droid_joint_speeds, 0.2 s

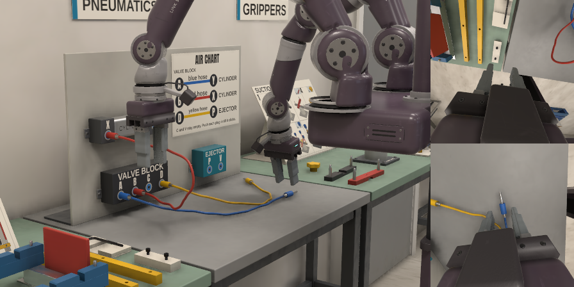R joints -3 22 76 65 -36 25 136, 373 -228 55, -5 -25 -97, -99 15 1, 39. L joints 28 27 20 104 0 30 -33, 389 367 215, -1 0 -100, -7 -100 0, 39. Torso joints 859. Base. Camera -421 1400 488, 53 -83 -18, -84 -54 0

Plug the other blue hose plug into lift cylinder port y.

[-0.01, 0.19, 0.05, -0.18, -0.07, -0.04, 0.09, 0.58, 0.00, 0.00, 0.00, 0.00, 0.00, 0.00, 0.00, 0.58, 0.000, 0.000, 0.000, 0.00]
